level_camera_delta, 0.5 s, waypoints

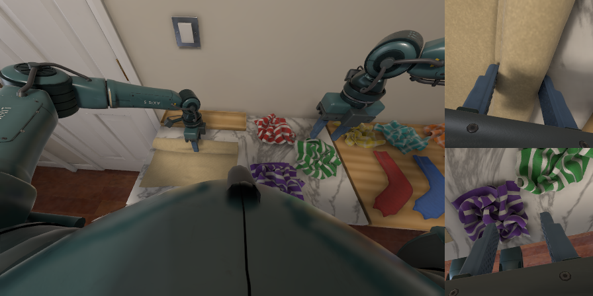R 293 324 278, 0 100 -1, 99 0 -10, 49. L -107 505 381, 0 100 -5, 8 5 100, 47. Base. Head 6 54. Camera 1376, 0 81 58, 100 0 0

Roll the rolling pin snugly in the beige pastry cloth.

R500500500 L499500490535500497495 B500500500 E500500
